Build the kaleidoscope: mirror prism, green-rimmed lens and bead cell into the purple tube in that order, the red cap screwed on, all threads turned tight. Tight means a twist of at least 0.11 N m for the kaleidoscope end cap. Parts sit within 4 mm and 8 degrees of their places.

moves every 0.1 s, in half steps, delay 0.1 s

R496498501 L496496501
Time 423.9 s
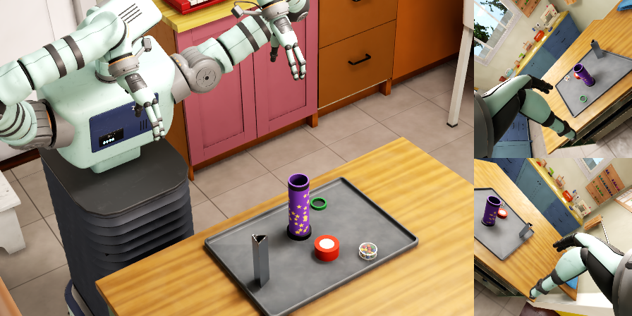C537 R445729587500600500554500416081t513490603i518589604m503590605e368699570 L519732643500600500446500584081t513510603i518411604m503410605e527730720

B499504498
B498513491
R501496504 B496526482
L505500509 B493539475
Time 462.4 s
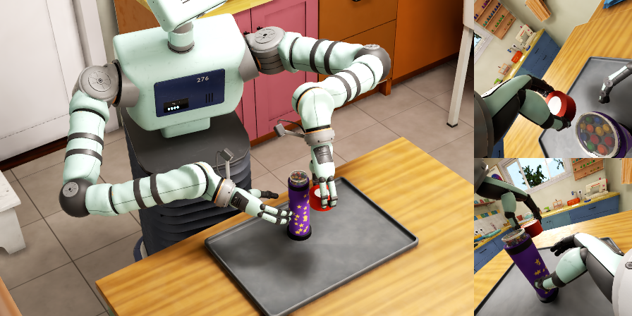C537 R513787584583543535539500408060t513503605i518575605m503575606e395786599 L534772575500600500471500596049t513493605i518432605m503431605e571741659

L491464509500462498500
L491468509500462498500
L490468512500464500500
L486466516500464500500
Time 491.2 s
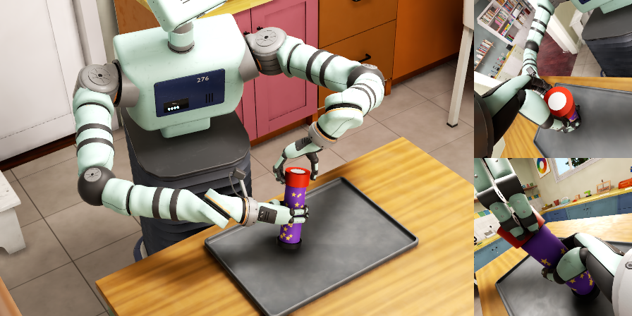C537 R522792588558542570577500436019t511524603i518557605m503555604e408774595 L523771589501600498600499498056t512493605i518424605m503426605e567750652

Li500494500
Li500499500m500497500
R499496504 Lt501501500
R499494506504502497500
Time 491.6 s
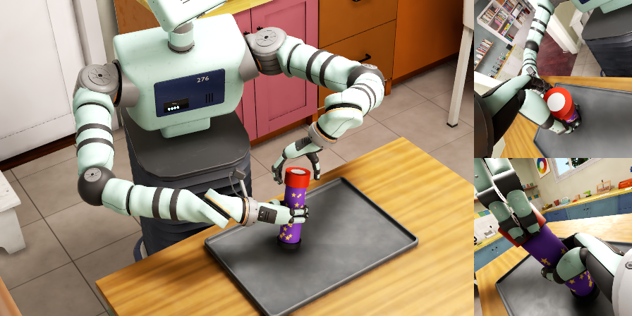C537 R522792588558542570577500436019t513524603i517557605m503554604e408774595 L523771589501600498600499498070t512501605i518419605m503420605e567750652

R501494508510504497500
R502494510515506494500
R504494514519508491500
R506494515521508489500
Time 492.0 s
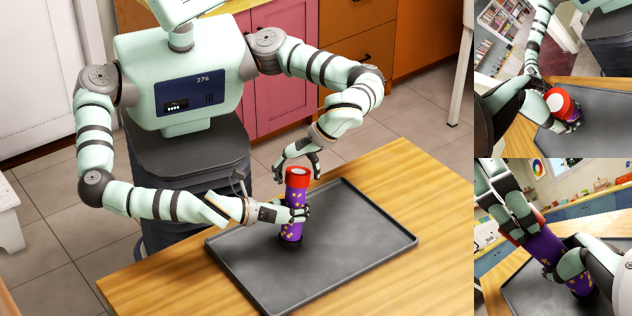C537 R523791589562533571574503433019t513524603i517557605m503554604e408776596 L523771589501600498600499498069t513501605i518420605m503420605e567750652

R506494515522510486500
R506496515521510489500
R506496513519508489500
R506496511515506492500
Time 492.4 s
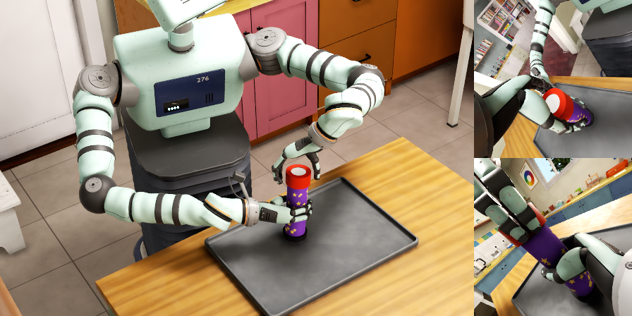C537 R525791592569516570570508429019t513524603i517557605m503554604e407783598 L523771589501600498600499498069t513501605i518420605m503420605e567750652

R503498508511506494500
R501496506
hold
R498496502
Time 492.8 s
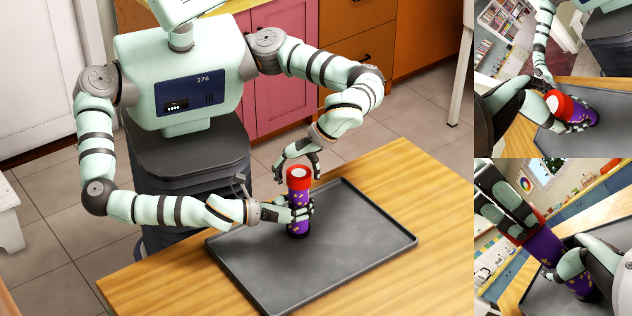C537 R527791593572509569568510428019t513524603i517557605m503554604e408786599 L523771589501600498600499498069t513501605i518420605m503420605e567750652

hold
R498496502500500498500 L498496502500498500500
L498496502500482500500
R498498502 L498498502500464502500
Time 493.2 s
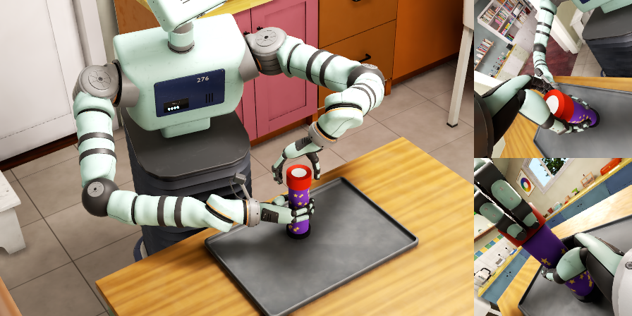C537 R527791593572508569568510428019t513524603i517557605m503554604e408787599 L523770589501600498600499500069t513501605i518420605m503420605e567750652

L498496502502450502500
R499498504498500498500 L498496502502440502500
R498500502 L498496502500436502500
L496498503500438502500
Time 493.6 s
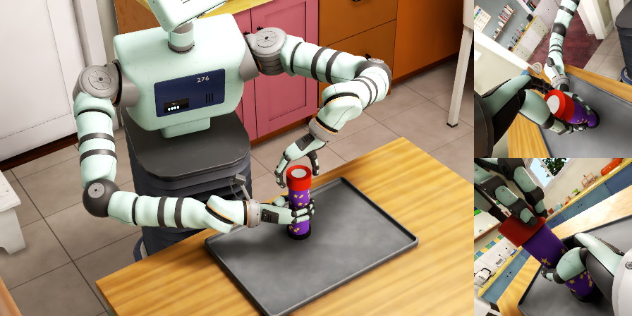C537 R527791593572508569568509428019t513524603i517557605m503554604e408788600 L523770589501600500592499540069t513501605i518420605m503420605e572750658

R496498503 L496498503500448502500
R496498503 L498496500500462500500
L498496500500480500500
hold
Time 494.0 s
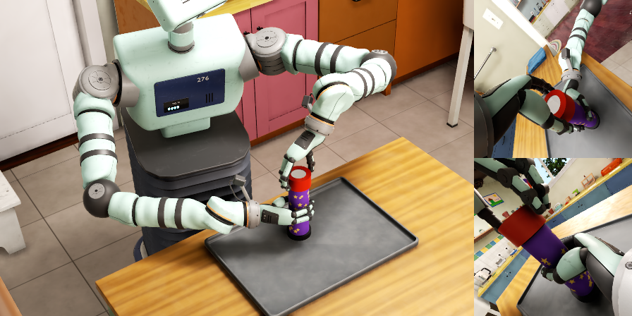C537 R527792593572508569568509428019t513524603i517557605m503554604e408788600 L523770589500600500573500569069t513501605i518420605m503420605e576748664

hold
hold
Lt500495500i500506500m501506500
Lt500489500i500512500m501512500
Lt500489500i500512500m500512500
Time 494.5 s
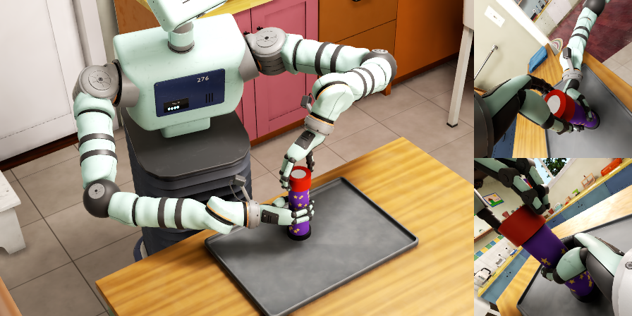C537 R527792593572508569568509427019t513524603i517556605m503554604e408788600 L523771589500600500572500569064t513499605i518423605m503422605e576748664

Lt500498500i500502500m500501500
Lt500494500i499503500m500501500
Lt500488500i499507500m500502500
L498496502500506500500t501486499i499509500m500504500
L498496502500516500500t501485498i500511499m500506499
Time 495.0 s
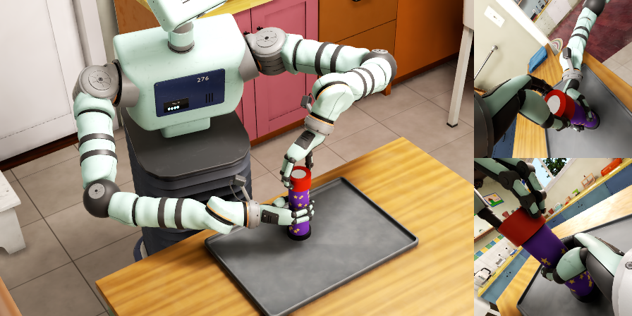C537 R527792593572508569568509427019t513524603i517556605m503554604e408788600 L523771589500600500572500569051t513492605i518429605m504428605e576748664

L498496502500526500500
L496496503500534500500t499486498i500512499m500506499
L496496503500536500500
L498496502500536500500
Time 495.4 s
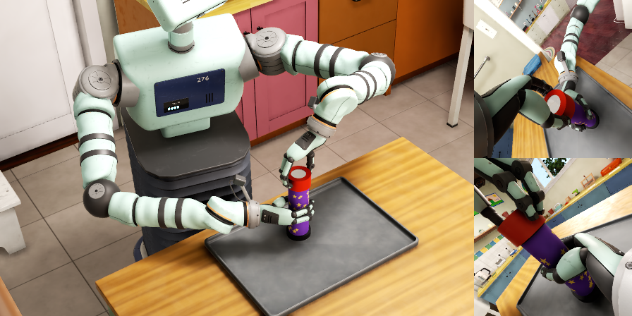C537 R527792593572508569568509427018t513524603i517556605m503553604e408788600 L523771589500600500583500555049t515491605i518429605m503429605e574749662

L498498502500536500500
L498498502500532498500
L498498502500522498500t496486498
R496496499t499508498
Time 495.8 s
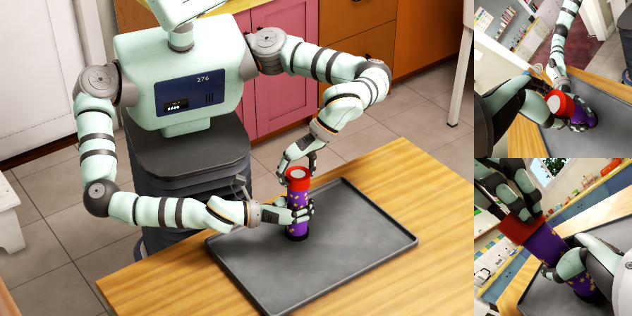C537 R527792593572508569568509427016t514525603i517553604m503552603e408788600 L523770589499600500595501532049t515491605i517429605m503429605e571751658

L501498504502504498500
hold
hold
Rt501515496i500491497m500498500 Lt497479497i500516498m502508499
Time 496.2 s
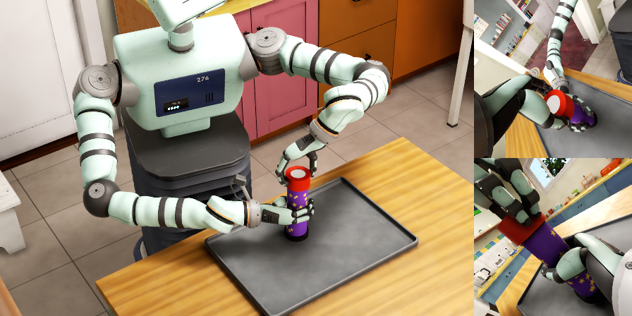C537 R527792593572508568568509427016t513524603i517553604m503552603e408788600 L523770589499600500596501527049t514491605i517429605m502429605e571751657

R496496499500498498500t501517495i500489496m500497499 L500498502500504498500t497477496i500518498m502509499
R498496500500496498500t501519494i500488496m500495499 L500498502502510498500
R498496502500494498500 L500498502501518496500t497477496
R498496502502494498500t501516495 L500498502501526496500
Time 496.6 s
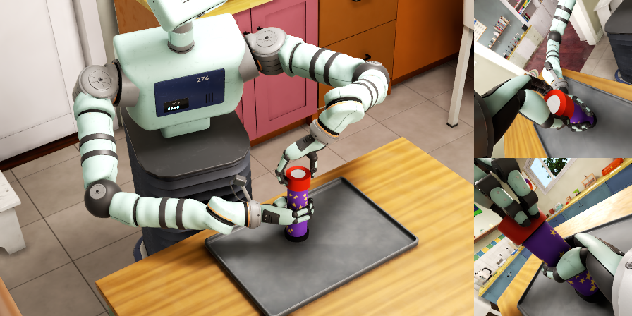C537 R527792593571508569569508428010t513527602i518551603m503549603e409789601 L523770589499600500597500522049t514491605i517430605m503429605e570751656

R498496502501492496500 L500498502501530496500
R498496502501492496500 L501498504501528494500
R498496502502492498500 L499498504501524494500
L500498502501516496500t494477495
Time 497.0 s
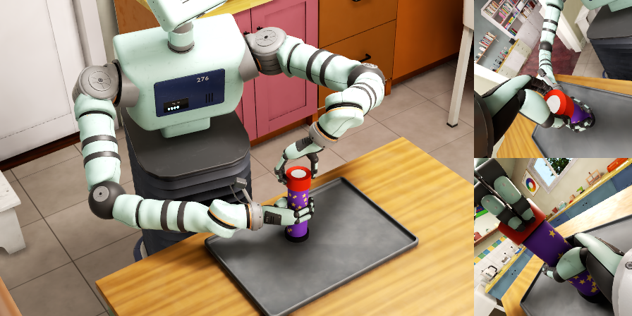C537 R528792594569505572572508431008t513528602i518550603m503547602e411791602 L523770589502600501600498503048t515490605i517429605m503429605e567750652

hold
hold
hold
Rt500511496i499494498 Lt492479496i501516498
Rt500504499i500498500 Lt492481497i501515499m501508499
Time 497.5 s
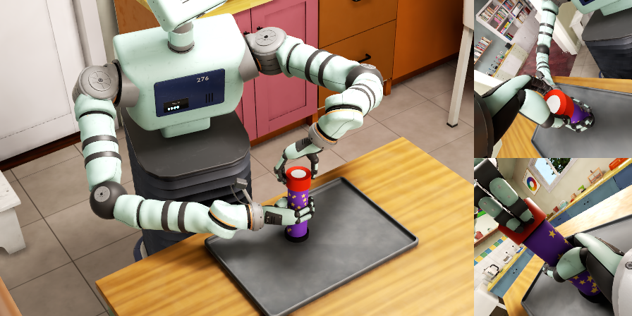C537 R528792594568505573573508432007t513529602i518549602m503547602e411792602 L523770589502600501600498499048t515490605i517429605m503429605e566750651

Rt500499500i500501500m500501500 Lt491483497i502514499
Rt500499500i500501500m500502500 Lt492484497
Rt500499500i500501500m500503500 Lt495484497i501512499m501507499
Rt500499500i500501500m500503500 Lt499485498
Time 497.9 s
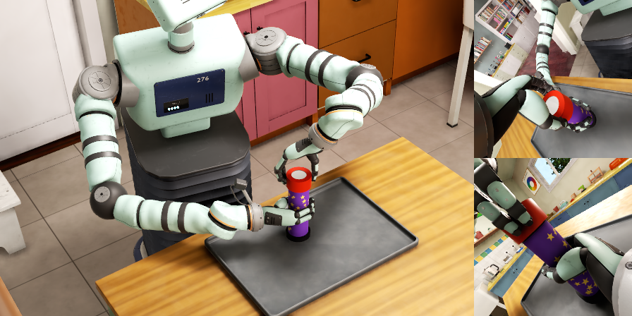C537 R528792594568505573573508432013t513525603i518553603m503548602e411792602 L523771589502600501600498498049t508491604i519431606m504429605e566750651

Rt500495500i500505501m500508501 Lt502485499i499510499
Rt500486501i500515502m500516502 Lt503485499
Rt500478501i500524501m500520502
Rt500479501i499530499m500522502 Lt504485499i499509499m499507499
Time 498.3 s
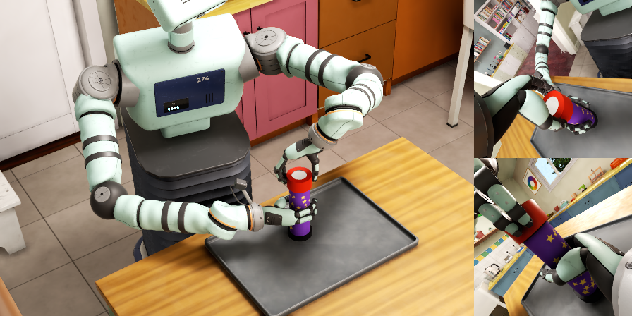C537 R527792594567505574574508433032t513517604i518563605m503560604e411792603 L523771589503600501600497498049t508492604i519431606m505429605e566750651

Rt500487501i499515500 Lt504485499
Ri500502500 Lt504485499
Lt504485498i499509499
hold
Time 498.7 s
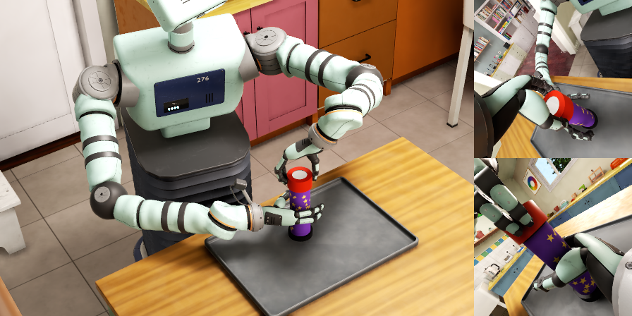C537 R527792594567505574573508433067t513500605i518581605m503578605e411792602 L523771589503600501600497498049t510492605i519431605m504429605e566750651

hold
R491496497500502500500 L496496503
R484494488498504502500 L496496501502500500500
R470490474497506505500 L494496499504500497500
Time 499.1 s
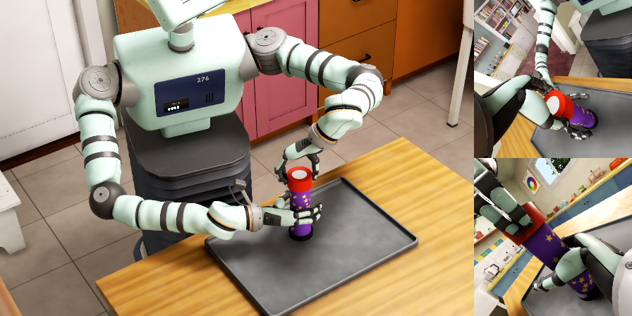C537 R526792593568505573573508432066t513500605i518579605m503578605e411792602 L523771589503600501600497498049t512492604i518431605m504429605e566750651

R458488462495508505500 L493498497
R450484453491512507500 L493498497504500497500
R448480449491514509500 L493498497503500495500
R453478455489512510500 L493498497503500495500
